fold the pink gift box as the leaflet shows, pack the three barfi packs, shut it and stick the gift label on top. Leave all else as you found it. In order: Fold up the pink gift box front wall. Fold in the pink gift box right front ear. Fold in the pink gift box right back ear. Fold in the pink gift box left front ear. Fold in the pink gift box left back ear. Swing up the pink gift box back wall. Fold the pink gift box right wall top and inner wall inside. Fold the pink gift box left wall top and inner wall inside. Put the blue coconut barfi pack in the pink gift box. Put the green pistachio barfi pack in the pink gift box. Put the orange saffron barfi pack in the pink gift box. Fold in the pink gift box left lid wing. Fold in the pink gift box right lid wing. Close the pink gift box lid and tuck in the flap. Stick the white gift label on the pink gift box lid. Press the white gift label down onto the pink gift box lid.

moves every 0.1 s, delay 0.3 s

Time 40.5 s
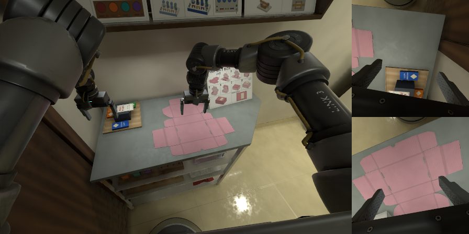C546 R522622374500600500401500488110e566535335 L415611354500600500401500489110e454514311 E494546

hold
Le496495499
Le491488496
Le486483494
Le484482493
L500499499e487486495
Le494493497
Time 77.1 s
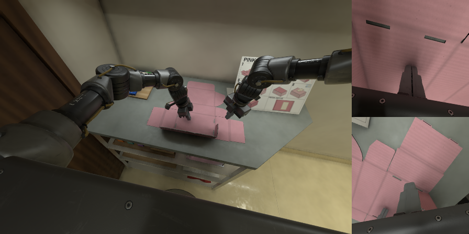C554 R567640351493600505554508416000e607536309 L519661363533594494519500598000e446574341 E511554

R515517522502480496500e493517505
R514519523502480496500e491519506
R513519523502481496500e490520506
R513519524502481496500e488521507
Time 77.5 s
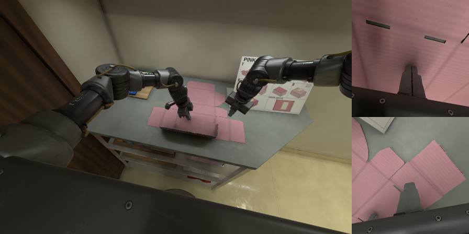C554 R574644358496600506576507435000e605541310 L519661363533594494519500598000e446574341 E511554

R513519524502480496500e487522505
R514519524502480496500e486522505
R513520522502481496500e485521504
R510520516502487497500e490523502
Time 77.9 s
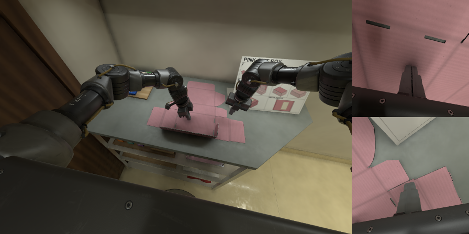C554 R579651366500600507591504458000e601549313 L520661363533594494519500598000e446574341 E511554

R505520510501493499500e492520501
R503517505
R500512503500499500500
R496506503
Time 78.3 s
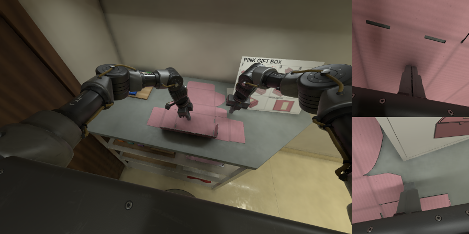C554 R583659373502599510598500479000e595558314 L520661362533594494519500598000e446574341 E511554

R492504504
R492502504
R494502503
R495502503
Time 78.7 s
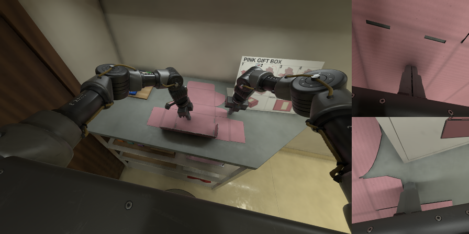C554 R582662374502599510598500481000e593562315 L520661363533594494519500598000e446574341 E511554

hold
hold
R496496503
R497489502501500501500
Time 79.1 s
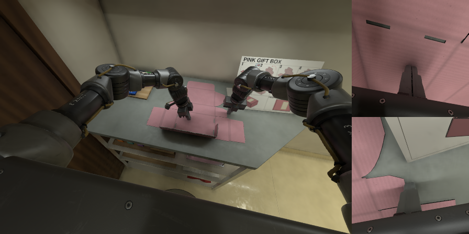C554 R581662374503599510598499480000e591562315 L519661363533594494519500598000e445574341 E511554

R495483503502500501500
R492481503502500501500
R489481504502499500500
R489483504502499501500
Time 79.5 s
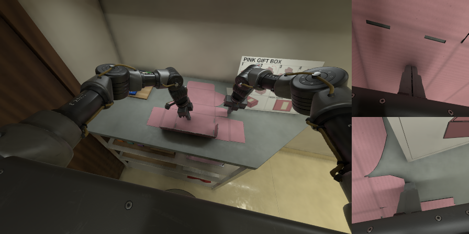C554 R581659374503599511598499480000e592560315 L519661363533594494519500598000e446574341 E511554

R500496502502500508500
R512511499502500516500
R519525498501500519500
R515529500501499518500
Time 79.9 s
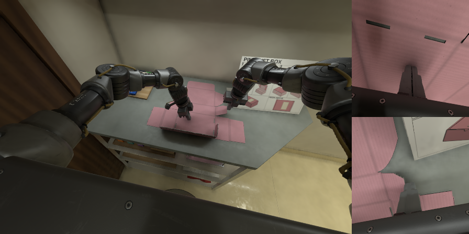C554 R577651375502599514598500481000e595554315 L520661363533594494519500598000e446574341 E511554

R501522503501500513500
R489510506501500508500
R484494507503500507500
R487484505504501509500 L501513499
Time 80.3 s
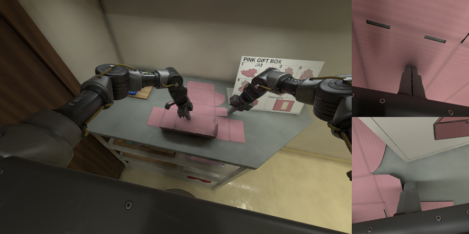C554 R582660374479596516595524481000e606561310 L519661363533594494519500598000e445574341 E511554

R482479506505501508500 L501513499
R476480507504501505500
R469484509503500501500
R467489509503501499500
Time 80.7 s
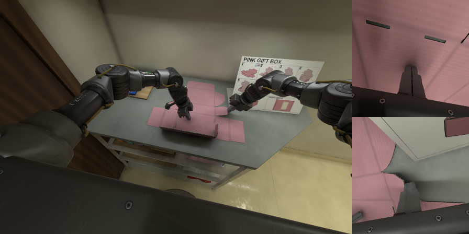C554 R578656375469593520592535481000e610563307 L519661363533594494519500598000e445574341 E511554

R466495508502501496500
R468501507501501493500
R470509507499500490500
R472516507498500487500
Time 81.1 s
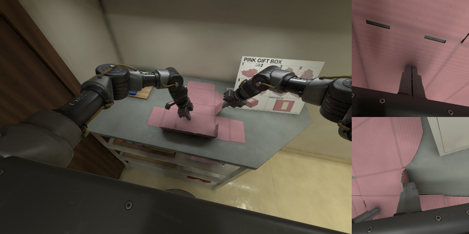C554 R567650377469592526591536482000e611560307 L520661362533594494519500598000e446574341 E511554

R477522506497500485500
R481524506496500484500
R489520504497500487500
R495513503498500491500
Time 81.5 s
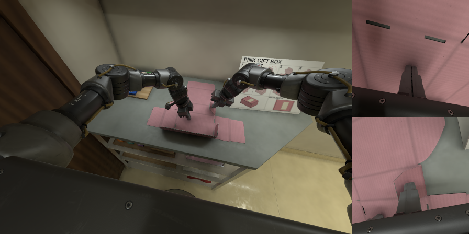C554 R554653379483595525596522481000e597560313 L520661362533594494519500598000e446574341 E511554

R500508502
hold
hold
hold
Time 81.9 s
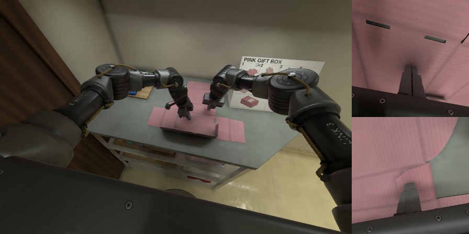C554 R550659380499598522598506481000e579563318 L520661362534594494519500598000e446574341 E511554

hold
hold
R502503502
R502504502
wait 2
R493497489e509490499
R485491474501500501500e520484500
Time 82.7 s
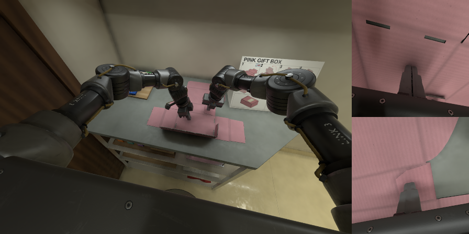C554 R550660380499598522598506481000e577564318 L520661363534594494519500598000e446574341 E511554

R478491461502500499500
R478496455504501497500
R479501454505500495500
R481504458505500495500
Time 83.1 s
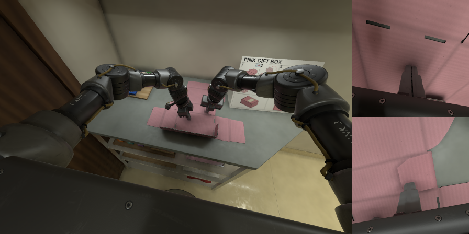C554 R546657373498597523598506481000e581561317 L520661362533594494519500598000e446574341 E511554

R487510472503500496500
R494514487
R500513498
R501509501
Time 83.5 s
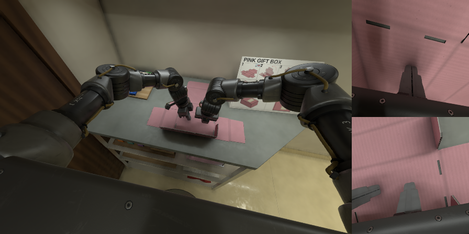C554 R538657355504595530598501481000e585559317 L520661363533594494519500598000e446574341 E511554

R501507501
R500507502 L500512500
R500507502 L498504501
R500509502 L496495502
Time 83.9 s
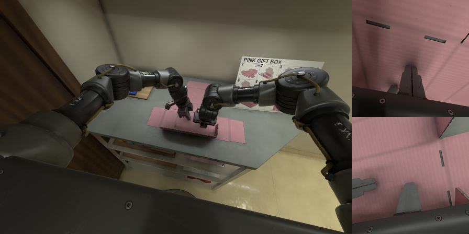C554 R537661353506595530598500481000e583562317 L520661362533594494519500598000e446574341 E511554

R501512502 L494486503
R501514502 L493479503
L484477497501500501500
L474477491502499503500
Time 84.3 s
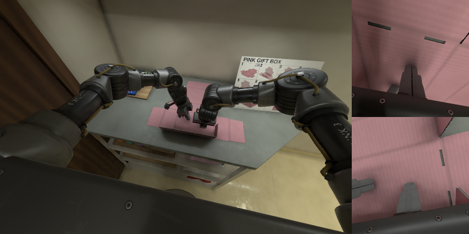C554 R536661353506595530598500481000e582563317 L518660362533594493519500598000e444574341 E511554

L465475486503499504500
L461473484503499504500
L460473481504500505500e462476500
L462476479503500505511
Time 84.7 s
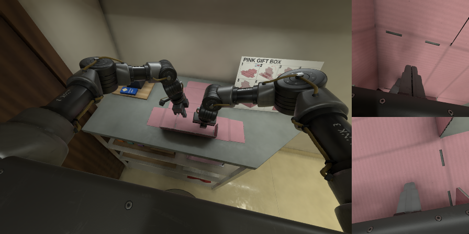C554 R537661353506595531598500481000e582563317 L511650360531595496518498598000e436569343 E511554

L468485476501500505500
L475494473500500505521
L479500470499500505500e491489499
L481502469499500504511e495485500
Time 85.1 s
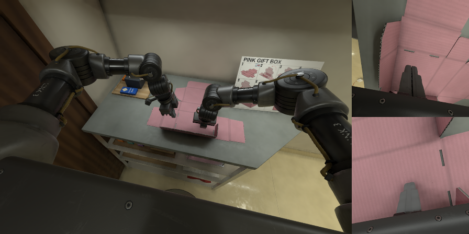C554 R537661353506595531598500481000e582563317 L495639351525597502518493598002e421560343 E511554

Re496505500 L482504468498500504500
L483505469498500504534
L484509472499500504500e502499500
L485517476501500504500
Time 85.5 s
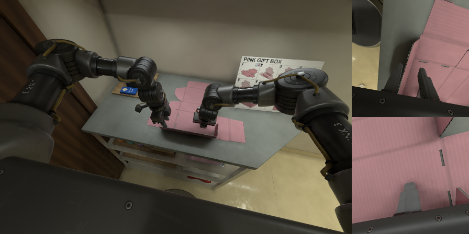C554 R537660353506595531598500481000e582562317 L487637337520598502518494598032e415555342 E511554

L491526488504500502500
L496534499505500500500
L499538505506500499500
L499536507506499498500
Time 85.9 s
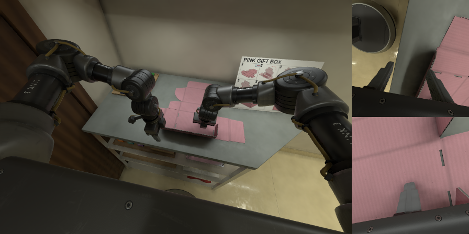C554 R537661353506595531598500481000e582562318 L480642326515599503518494598066e415556342 E511554

L500523505504499499500
L500510504
hold
hold
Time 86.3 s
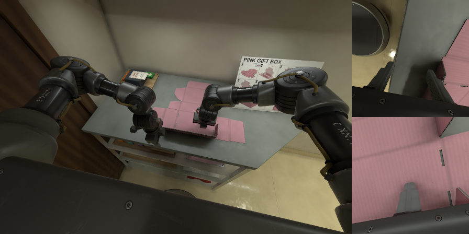C554 R537661353506595530598500481000e582562317 L479656326516598512517486598066e415568340 E511554

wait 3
L501502504
L501503505
hold
hold
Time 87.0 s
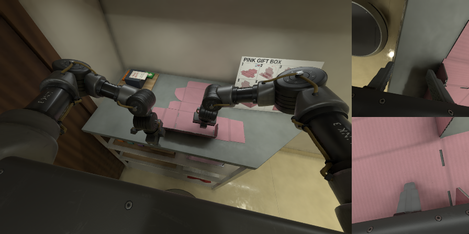C554 R537661353506595531598500481000e582562318 L480657327516598512517485597066e415570340 E511554

hold
L504501517502500499500
L509501531503500499500
L516499538e509494503
L524497535501499500497e519492506
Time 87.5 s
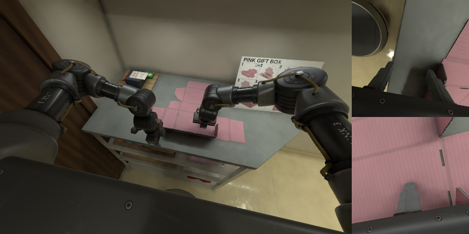C554 R537661353506595531598500481000e582562318 L480657327516598512517485597066e415570340 E511554

L532496527e529493507
L538497518500500500500e536497506
L540498506e538499505
L539498497500500500483e539500503
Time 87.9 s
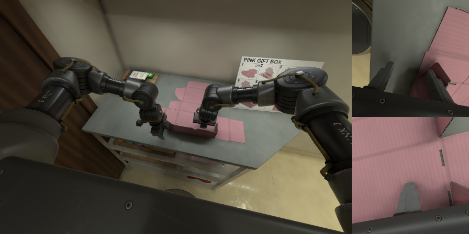C554 R537661353506595531598500481000e582562317 L485657339517597516516482597066e418568341 E511554

L533498491e534501501
L526498490500500500476e528500500
L515499494499501500500e516498500
L507499498498501500477
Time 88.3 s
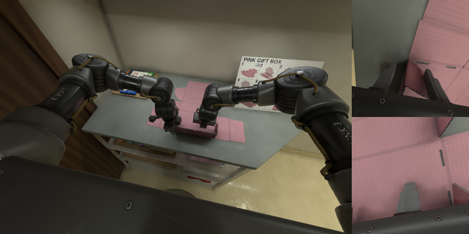C554 R537661353506595530598500481000e582562318 L500655342517597516516482597048e433567343 E511554

L502499500497500500500
L502499499497500500500
hold
hold
